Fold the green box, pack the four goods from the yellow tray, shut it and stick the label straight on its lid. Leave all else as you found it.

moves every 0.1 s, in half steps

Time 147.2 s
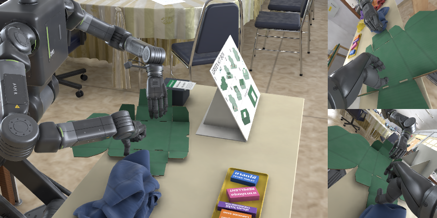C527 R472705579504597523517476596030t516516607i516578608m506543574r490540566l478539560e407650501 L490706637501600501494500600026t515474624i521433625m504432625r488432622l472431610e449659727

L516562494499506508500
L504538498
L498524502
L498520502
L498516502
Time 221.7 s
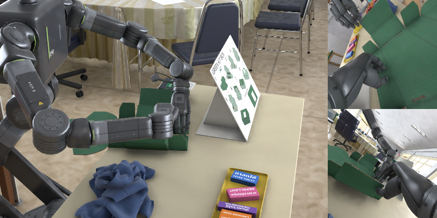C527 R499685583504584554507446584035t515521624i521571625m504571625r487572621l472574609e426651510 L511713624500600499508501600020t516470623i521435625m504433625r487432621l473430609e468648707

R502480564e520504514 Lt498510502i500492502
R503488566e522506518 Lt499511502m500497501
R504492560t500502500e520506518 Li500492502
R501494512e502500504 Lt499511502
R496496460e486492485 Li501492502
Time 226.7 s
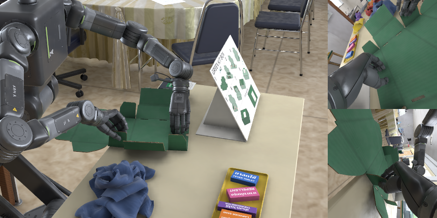C527 R460705595555584507502491600000t515541623i519553625m505553624r487552622l472551609e402651500 L510713625501600500508500600026t514474625i520433625m504432625r487432621l473430609e468648706

R517490506503500530500r502493497
R519492504503500530500r501492496 Li501499500
R524494502503500530500 Lt502501500
R528494501503502530500
R530494501503502530500
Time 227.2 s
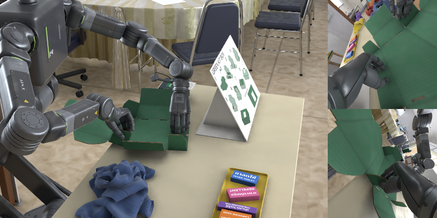C527 R464703595531595509504490599000t515541623i519553625m504553624r487552622l472550609e413645501 L511713625501600500508500600027t515475624i521433625m504432625r487432621l473430609e468648706

R534496501503502528500
R538500500503502526500
R540502500501502526500 Lt502499500
R544508500500502524500 Lt503499501
R546514499502502522500e541504526
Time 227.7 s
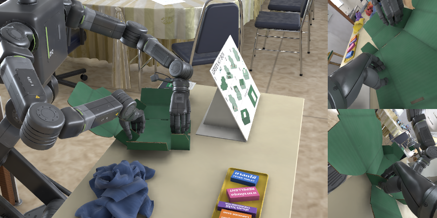C527 R471703595507599510506489599000t515542623i519553625m504553625r486553623l472550609e423644505 L511713625501600500508500600027t514475624i521433625m504432625r487432621l473430609e468648707

R542522500502502522500 Li500498501
R540530500500502522500t504536479i500480490r502490495 Lt504498500
R536536500500502522500 Li500499500
R528540499502502518500
R514532501501502510500 Lt505498500
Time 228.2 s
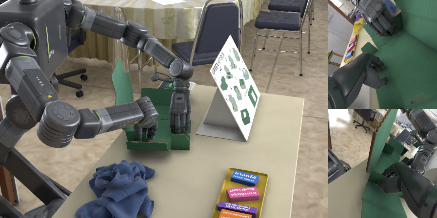C527 R479708595489599513509488599000t516542623i520553625m504554625r486552622l472550609e432647512 L511713625501600500508500600027t514475624i521432625m504432625r487432621l473430609e468648707

R500520502498500502500r503489495 Li499500500
R486502501497500486500
R472488501495500474500 Lt504498500
R460482502497502468500
R456484504499502466500
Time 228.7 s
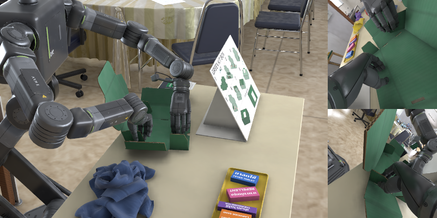C527 R475706595506599510507490599000t517542623i520554625m504552625r487549621l472550609e427645508 L511713625501600500508500600027t516474624i521432625m504432625r487432621l473430609e468648707

R458486506499502466500
R464488506499500468500t501536479r502495497 Lt503497500
R478492504500500480500 Lt502497500
R492496503499500494500i499478489m500493496r501497499
Rr500498499 Lt501498500
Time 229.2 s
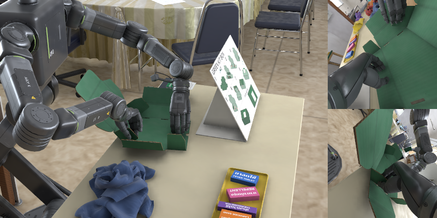C527 R470703595525596509505490599000t517542623i520554625m504551624r488548620l472550609e419643502 L511713625501600500508500600026t517474625i521432625m504432625r487432621l473430609e468648707

hold
Lt500498500i501500500
hold
R500500500 Li501500501
Lt499498500
R502500500t500535479
Lt498497499
Li500499500
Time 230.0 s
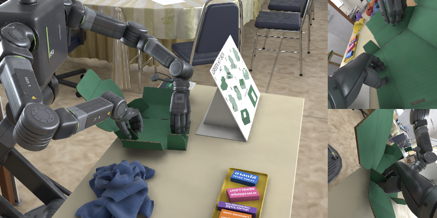C527 R470704595525597509505490599000t517542623i521554625m504552624r488548620l472550609e420643503 L511713625501600499508501600025t516473624i521434626m504432625r487432621l473430609e468648707

hold
R498496500t499519492i500488495m501496498r500499499 Lt498498500
R494490501t500499500i500499500m500499500r500499500
R494490501i500501500m500501500r500501500l500501500 Lt498499500
R496494500t499499500i499501500m500502500r500502500l500502500
Rt499499500i500502500m500503500r500503500l500503500 Li500499500
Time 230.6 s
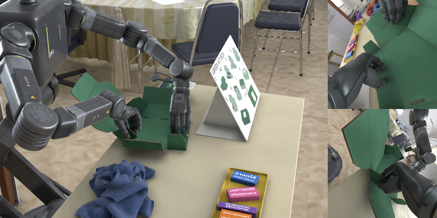C527 R469702595524597509505490599001t517539624i521557626m504553625r488549620l472551609e419643502 L511713625501600499508501600025t516473624i521433625m504432625r487432621l473430609e468648707

R500498502t499498500i500502500m500503500r500503500l500504500 Lt498500500i500498500
R502476500502500502500t499491500i500508499m500509500r500512501l500509500 Lt497500500
R505438493505500508500t499489500i500509499m500511500l500513500
R510410483507500511500m500509501r500510501l500509500 L498500504
R513404473507502511500r500508501l500508500e492450481 L498476504
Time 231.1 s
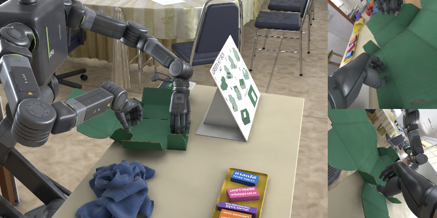C527 R470694594521597511506487599019t516530624i521565625m504564624r488561621l472563609e419638500 L511713625500600500508500600025t515472624i521433625m504432625r487432621l473430609e468648707

R516406460509502511500l500505500e484452480 L498442498500500498500t499501500i500500501m500501500r500501500
R517412448509500513500m500501500e478460480 L497408490499502494500t501501500i500501500
R514424438507500513500e474470483 L493406471499502492500t502500500i500502499l500501500
R513432430507502511500e470472483 L492422442499502490500i500502499
R512440420507502509500t499499500e468474485 L491450414499504490500t501498500i500502500r500501500
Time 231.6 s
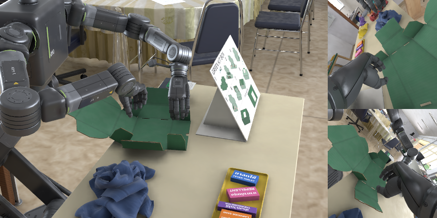C527 R473671581511598518508481598024t516527624i521567625m504567625r488567622l472569609e412628495 L510696621505600500509500600025t514473624i521433625m504433625r487433621l473431609e471639707

R511446414507500509500e466478485 L490476401499504490500t501493499i500504500m500501500
R509452411505500510500e469480487 L490498397499502490500t500499500i500499500m499500500
R505460409505500510500e471480489 L488516401497502490500i500499500m500501500
R501470430503500508500e481490494 L491518427497502492500
R499484468e490496497 L495508466
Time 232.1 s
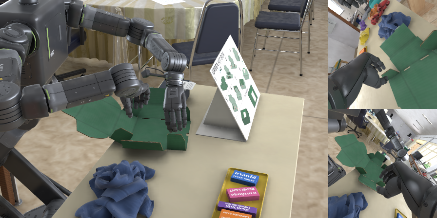C527 R476658556503597525511475596025t515527624i521567625m504567625r488567622l472569609e404623492 L508694593513599498512500599022t515471624i521434625m504434625r487433621l473431609e475639688

hold
hold
R498498504500500500500
hold
hold
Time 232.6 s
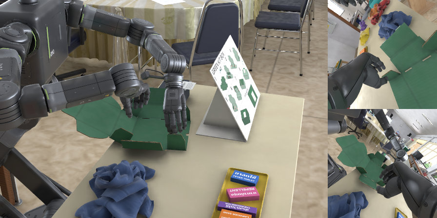C527 R476658556502597525511475596025t515527624i521567625m504567625r488567622l472569609e404623492 L508695593514599498512500599022t515471624i521434625m504434625r487433621l473431609e475639688

L498512500t500499500r500501500l500502500
L498528502t501492498i500503499m500501499r500503500l500503500
L496536502t500500501i500501500m500500501
L496534500t501492498i500504499m500502500r500503500l500503500
L498532500t499502501i500500501m500501501
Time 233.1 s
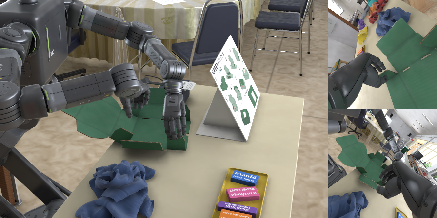C527 R476658556502597525511475596025t515527624i521567625m504567625r488567622l472569609e404623492 L508701592514599498512500599017t515468624i521436625m504435625r487437621l473434610e474643686

L498532502t500498501i500503501m500505500r500504500l500504500
L498518502t499499501m500505500r500504500l500506500
L498506502t500496500i500505500m500505500r500504500l500506500
R498498502 Lt500495500i500506500m500505500r500504500l500506500
Lt500495500i500506500m500505500r500504500l500506500
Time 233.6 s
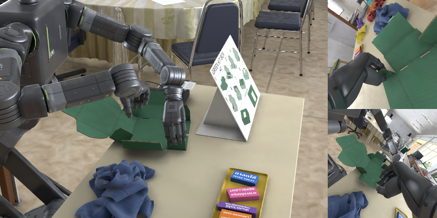C527 R476658556502597525511475596025t515527624i521567625m504567625r488567622l472569609e404623492 L508706592514599498512500599007t515464624i521441626m504442626r487442621l472442610e473645686

Lt500496500i500506500m500505500r500505500l500505500
Lt500495500i500507500m500505500r500505500
Lt501492497i500505498m500502499r501502500l500503500
Lt503476489i499512494m500505497r501503499
Lt505463478i498518490m500508494r501505498
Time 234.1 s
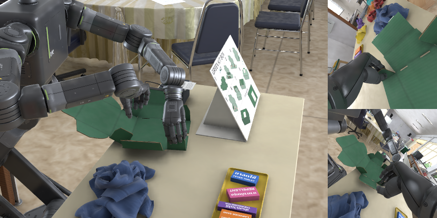C527 R476658556502597525511475596025t515527624i521567625m504567625r488567622l472569609e404623492 L508706592514599498512500599000t515460624i521447625m504446625r488446622l472448610e473645686

Lt505462477i498520489m501510494r501506497
Lt505463478i498521489m501511494
L498498502500498500500i497523489
L505498506500482500500
L513498509500464500500i499523488
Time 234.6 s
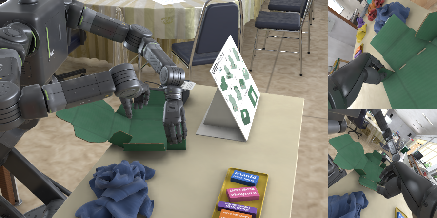C527 R476658556502597525511475596025t515527624i521567625m504567625r488567622l472569609e404623492 L508706592514599499507500600000t516458623i521446626m504446625r488447621l472449610e473645686

L517496512500456500500e505486514
L518496516500456500500
L519496528500456500500
L520498540500454500500
L521500548500454500500
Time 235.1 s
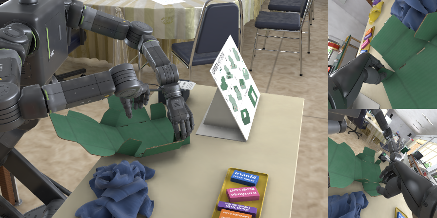C527 R476658556502597525511475596025t515527624i521567625m504567625r488567622l472569609e404623492 L513706598513599505468500595000t516458623i520446625m504447624r488447621l472449610e473643691

L519498550500454498500
L519496550500454498500
L518498555500454500500
L516500559500456500500
L514498563500456500500
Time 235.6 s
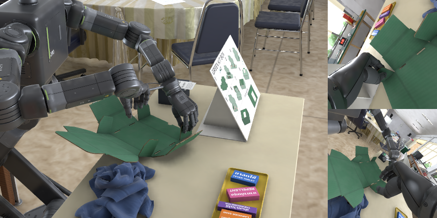C527 R476658556502597525511475596025t515527624i521567625m504567625r488567622l472569609e404623492 L519706612510599509432500574000t516458623i520446625m504447624r488447621l472449610e471647700

L511498565500456500500e489504531
L504498564500456500500e491502529
L498498559500456500500
L493498549500458500500
L493498529502474500500
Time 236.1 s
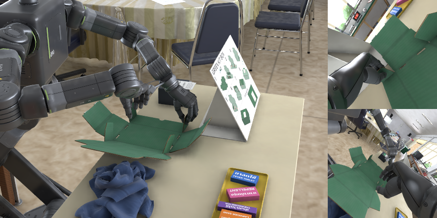C527 R476658556502597525511475596025t515527624i521567625m504567625r488567622l472569609e404623492 L520706628506599512409500542000t516458623i520446625m504447624r488447621l472449610e468649707

L497498512502490500500
L498498502t504465479i499524488m501510495r500503498
hold
hold
L491498515500488500500
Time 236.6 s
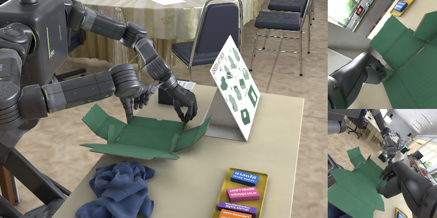C527 R476658556502597525511475596025t515527624i521567625m504567625r488567622l472569609e404623492 L519706629505599513407500537000t516457623i520446625m504447625r487447620l472449610e467649707

L483498530500476500500
L476500543500466500500
L471500549500460500500
L465498554500452500500
L461498556500450500500e487512513
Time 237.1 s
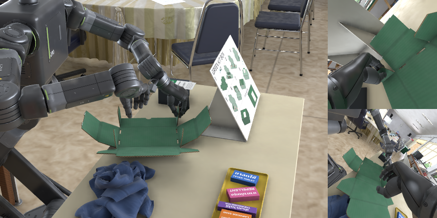C527 R475658556502597525511475596025t515527624i521567625m504567625r488567622l472569609e404623492 L512706641500599514400500502000t516457623i520446625m504446625r487447621l472449610e464652711

L461498552500452500500e487510511
L463500548502456500500e487512507
L460500542502458500500e488514505
L457500536500458500500
L455498533500460502500
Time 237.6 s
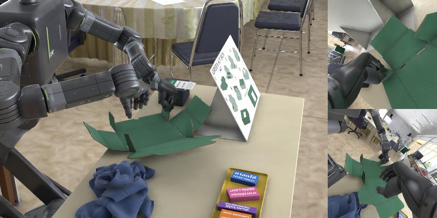C527 R475658556502597525511475596025t515527624i521567625m504567625r488567622l472569609e404623492 L502706652496599512407501463000t516457623i520446625m504446625r487447620l472449610e460656714

L456498527500460502500
L459498512500462502500e498516482
L462500500500464502500e522484478
L467500493502468500500t504466480e544448475
L473498493502470500500e550436473
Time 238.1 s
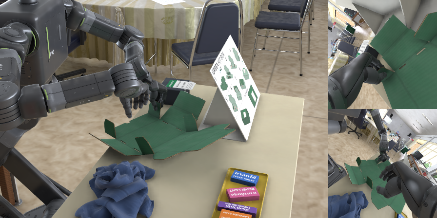C527 R475658556502597525511475596025t515527624i521567625m504567625r488567622l472569609e404623492 L492706654492599511423501436000t515458623i520446625m504446625r487447620l472449610e463654711

L476498486500472502500e543446466
L480498480500474502500e534458460
L484498478500478502500e528466459
L486498479500480500500e522474462
L488498481500482500500e517482468
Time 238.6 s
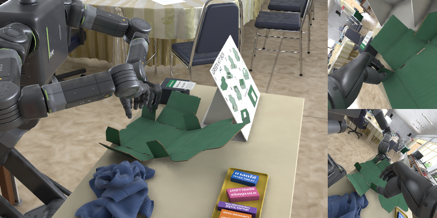C527 R475658556502597525511475596025t515527624i521567625m504567625r488567622l472569609e404623492 L487706648490599509439501421000t516458623i520446625m504446625r487447620l472449610e471643701

L488498483500484500500e511488471
L491498487500488502500e508492477
L493498493500492502500e505494485
L496498496
hold
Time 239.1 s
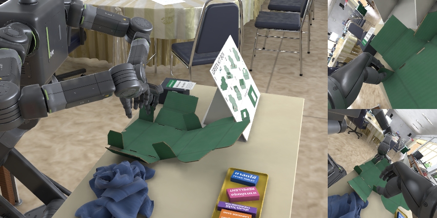C527 R476658556502597525511475596025t515527624i521567625m504567625r488567622l472569609e404623492 L485706645488599508445500416000t516458623i520446625m504447625r487447620l472449610e473641696

hold
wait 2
L500500502500506500500e504490500
L500500502500510500500t503466481r501503499e506482499
L502498502500512500500e508478499
L502498502500514500500
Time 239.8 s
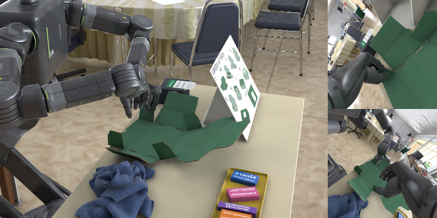C527 R476658556502597525511475596025t515527624i521567625m504567625r488567622l472569609e404623492 L485706645489599509441500419000t516457623i520445626m504447625r488448620l472449610e474638696

L502498502500514500500e506480501
L500498500500512500500i499525487r500502499e506478501
L500498500500508500500
hold
hold
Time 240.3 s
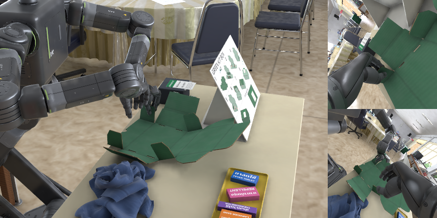C527 R476658556502597525511475596025t515527624i521567625m504567625r488567622l472569609e404623492 L486706645490599510434500425000t516457623i521445626m504447624r488449620l472449610e475635696

L498496502t501474487i499520491m500507497r500501500
L498492502t500491497i500507498m500502499r500501500e504486498
L498490502t500501500i501500500m500499500r500499500l500499500e506478497
L498492502t500501500i501499500l500498500
Lt500501500i500498500m500498500r500497500l500497500
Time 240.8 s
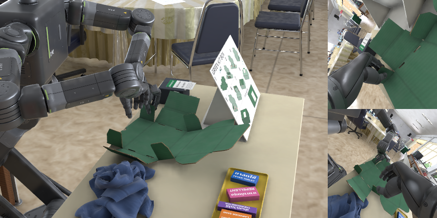C527 R476658556502597525511475596025t515527624i521567625m504567625r488567622l472569609e404623492 L486705645490599510433500425000t516460624i521443626m504446625r488448620l472448610e476632695

Lt500501500i500498500m500498500r500497500l500497500
L500492502t500505500i500495499m500494500r500493500l500495500
L500460502t499513500i500490499m500489500r500488501l500488500e510454499
L498426502498506500500m500490500r500489501e515404492
L498418500500530500500i500495500r500492501e512386501
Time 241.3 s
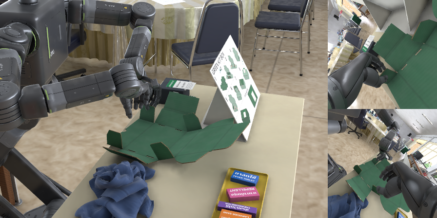C527 R476658556502597525511475596025t515527624i521567625m504567625r488567622l472569609e404623492 L486697645490599509432500426020t515470624i521434625m504435625r488436621l472436610e478623695

L496430500500554500500l500494500e500412520
L494438503500568500500e490434541
L496442504500566500500e487444546
Re500502500 L498464504500542500500e491464529
L498488502500516500500
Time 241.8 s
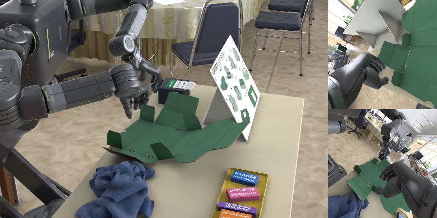C527 R475659556502597525511475596025t515527624i521567625m504567625r488567622l472569609e405624492 L486683646496599514405500468025t515473624i521433625m504433625r488432621l472430610e476606703

hold
hold
hold
hold
hold
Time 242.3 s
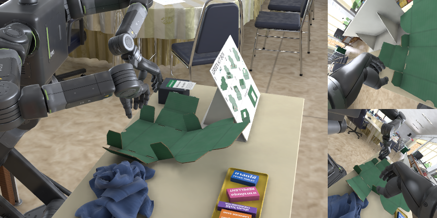C527 R476658556502597525511475596025t515527624i521567625m504567625r488567622l472569609e404623492 L486682645496599513405500469025t515473624i521433625m504433625r488432621l472430610e476605703

L498498504
hold
hold
hold
B500504496
B499514484
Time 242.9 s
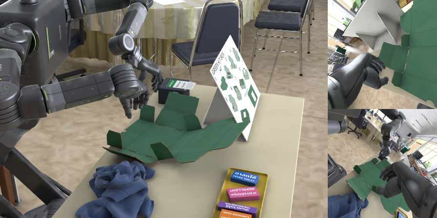C527 R475658555503597525512475596025t515527624i521567625m504567625r488567622l472569609e404623492 L486682645496599514405501470025t515473624i521433625m504433625r488432621l472430610e476605704

B499529467
B499542451
B499552441
B499557435
B499557435
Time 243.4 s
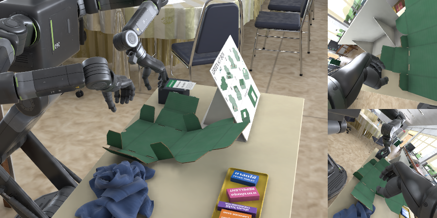C527 R462658566508597523531475592025t515527624i521567625m504567625r488567622l472569609e382623514 L491682651499599513401501489025t515473624i521433625m504433625r488432621l472430610e491605710

L499500494 B499553440
B499543450
B500531464
B500516481
hold
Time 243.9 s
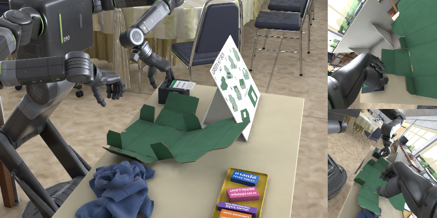C527 R455658574511597522544476587025t515527624i521567625m504567625r488567622l472569609e366623537 L496682654501599513400500503025t515473624i521433625m504433625r488432621l472430610e506605711

hold
hold
hold
hold
hold
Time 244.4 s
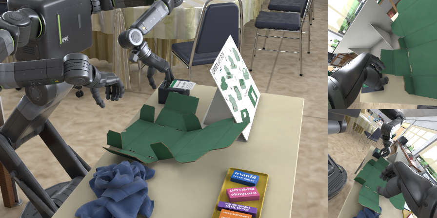C527 R455658572511597522543475587025t515527624i521567625m504567625r488567622l472569609e366623537 L495682653501599514400501503025t515473624i521433625m504433625r488432621l472430610e506605711

hold
hold
hold
hold
R537514506496500498500 L490494497505524489500
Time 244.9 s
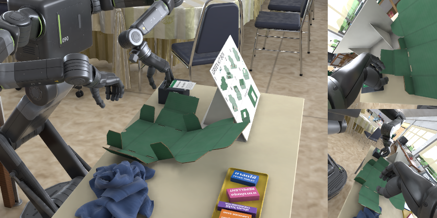C527 R455658572511597522543475587025t515527624i521567625m504567625r488567622l472569609e366623537 L495682653502599514400501505025t515473624i521433625m504433625r488432621l472430610e506605711

R575530508490502499500 L479488492510548481500
R592540511488502499500 L475488488514558476500
R591542509488504497500 L475492488514558476500e490474463
R587544507485504495500 L475496490514558476500e488474463
R583546508483504496500 L475498494514558476500e489476469
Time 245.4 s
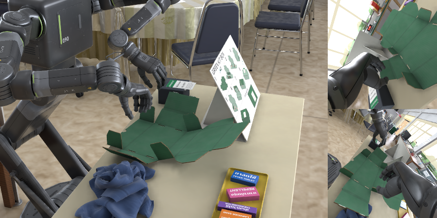C527 R479670573513599511545484588025t515527624i521567625m504567625r488567622l472569609e386629538 L490680649532593517419517555025t515473624i521433625m504433625r488432621l472430610e504599703

R579552510481504496500 L478502496514558476500e489482473
R573562511479504494500 L482506498514558476500e490486477
R559576508475504494500 L484510498514558476500e499500494
R541576506475506492500 L484512498512558477500e510522517
R521550506483504494500e509512507 L484518500514558476500e516544539
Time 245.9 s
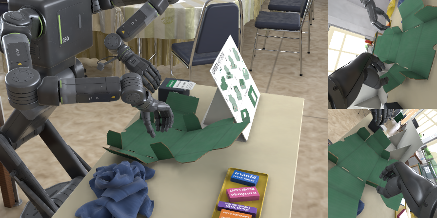C527 R494688574516598492548499588025t515527624i521567625m504567625r488567622l472569609e402634543 L487682648557582504463521590025t515473624i521433625m504433625r488432621l472430610e503598700

R507518505e506500503 L486520503514558476500e520548554
R500500502 L488524503514558476500e517542567
L492526503512558477500e512540577
L494530505512558477500e506538582
L496532504514558476500e502530584
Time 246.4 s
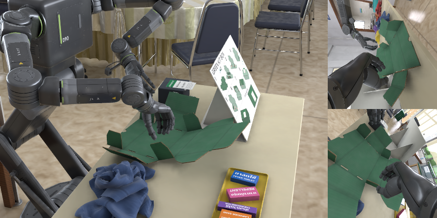C527 R495689574517598491548500588025t515527624i521567625m504567625r488567622l472569609e402634543 L485689647570568479518511598025t515473624i521433625m504433625r488432621l472430610e507610716

L499536506514560476500e497526589
L501534506512556479500e492522581
L501522506509534487500e493516551
L500508502504512496500e498506522
L500500500500502500500e499502506
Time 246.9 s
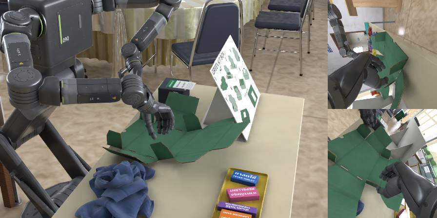C527 R495689574517598491548500588025t515527624i521567625m504567625r488567622l472569609e402635543 L485695647569561462548500587025t515473624i521433625m504433625r488432621l472430610e506615731

Le500498500
hold
hold
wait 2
L498498498
R496496502
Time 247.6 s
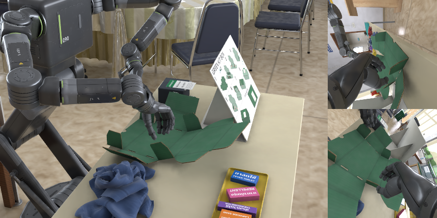C527 R495689574517598491548500588025t515527624i521567625m504567625r488567622l472569609e402634543 L485695647569562462548500588025t515473624i521433625m504433625r488432621l472430610e506615731

hold
L498496500
hold
hold
Le496516519
